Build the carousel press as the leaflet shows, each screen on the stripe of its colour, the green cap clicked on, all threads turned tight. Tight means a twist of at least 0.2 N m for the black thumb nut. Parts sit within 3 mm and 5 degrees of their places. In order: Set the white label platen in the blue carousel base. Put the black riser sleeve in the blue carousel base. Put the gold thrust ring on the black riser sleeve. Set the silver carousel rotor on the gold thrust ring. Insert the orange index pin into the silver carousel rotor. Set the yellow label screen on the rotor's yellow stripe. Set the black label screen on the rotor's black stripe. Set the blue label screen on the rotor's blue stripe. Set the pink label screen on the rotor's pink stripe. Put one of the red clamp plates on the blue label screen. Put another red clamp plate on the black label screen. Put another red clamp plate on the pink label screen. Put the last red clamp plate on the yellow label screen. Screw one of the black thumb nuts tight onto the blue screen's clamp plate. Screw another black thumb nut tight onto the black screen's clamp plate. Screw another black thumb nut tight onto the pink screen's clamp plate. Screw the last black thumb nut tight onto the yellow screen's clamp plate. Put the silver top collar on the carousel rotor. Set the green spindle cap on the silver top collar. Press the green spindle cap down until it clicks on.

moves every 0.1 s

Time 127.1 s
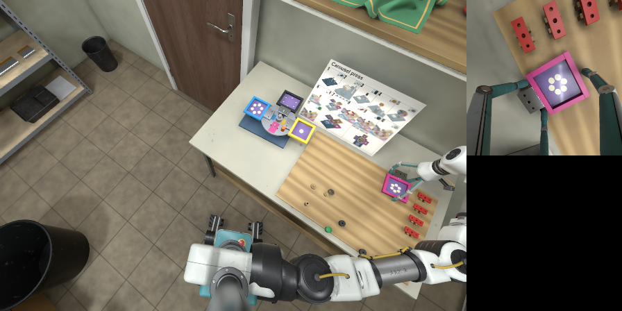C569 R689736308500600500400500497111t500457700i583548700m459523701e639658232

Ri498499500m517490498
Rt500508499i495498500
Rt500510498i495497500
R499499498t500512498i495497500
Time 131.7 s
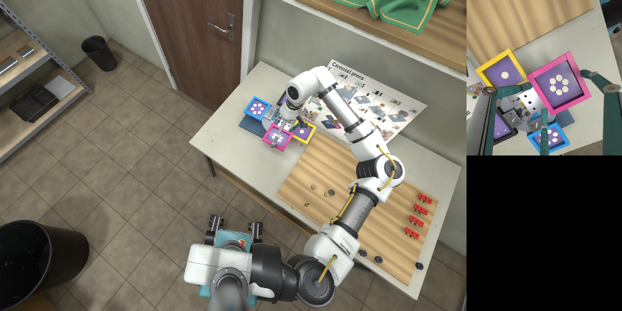C570 R548709359500600500400500502097t500466699i578546698m467520700e606653294

R471512510
R486510504
hold
hold
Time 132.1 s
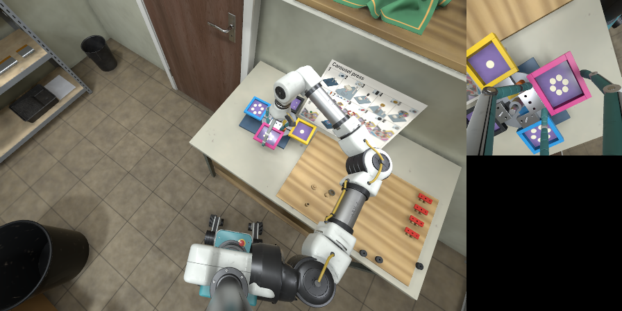C570 R541712362500600500400500503097t500466699i578546698m467520700e601654298

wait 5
Ri481486504m516486496
hold
hold
hold
hold
R499499499501499500500
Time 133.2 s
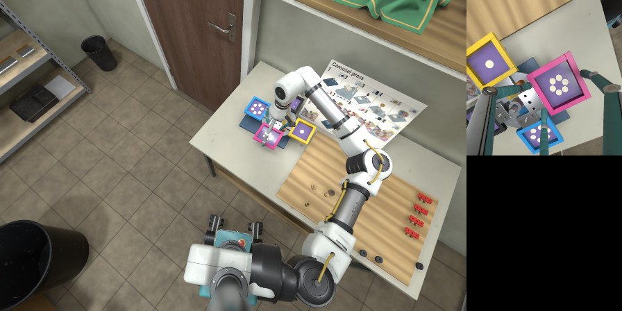C570 R541712362500600500400500503097t500465700i578546698m466519700e601654298

R499501499
R499503499i483486504
R499504499
R499505499
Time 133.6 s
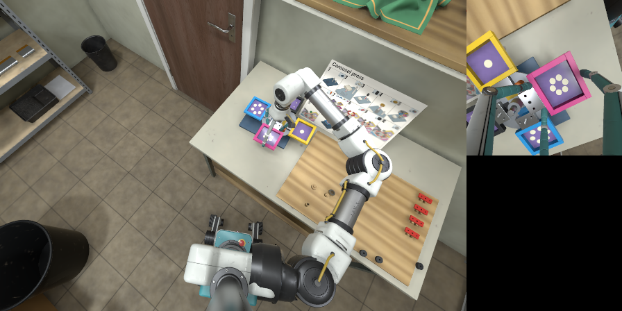C570 R541714362500600501400500502097t500465700i579545698m467519700e602655298

R499505499
R499505499
R499504499
R499504499
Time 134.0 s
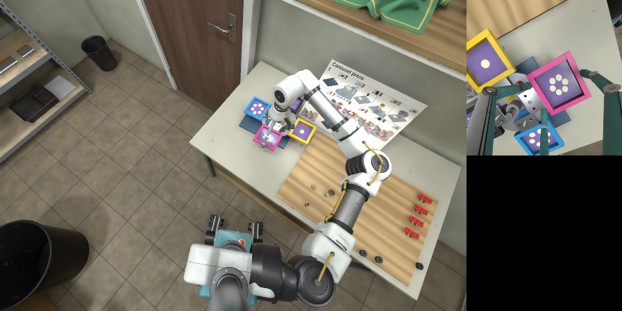C570 R541716362500600501400500502097t500465700i579545698m467519700e602656297

R499504499
R499505499
R499505499
R499505498
